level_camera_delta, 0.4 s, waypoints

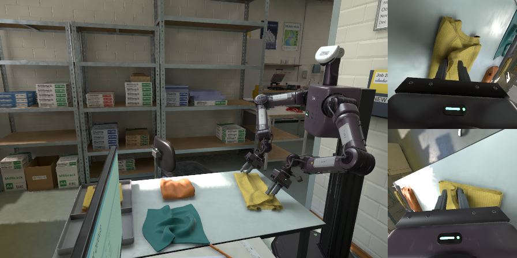R 328 634 1444, -62 79 -2, 79 62 4, 26. L 402 623 1144, -58 79 -21, -74 -62 -26, 26. Base. Camera 662, 0 24 97, 100 -2 0

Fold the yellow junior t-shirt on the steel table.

R524457507500501497500 L516463510509500495500 B500500500
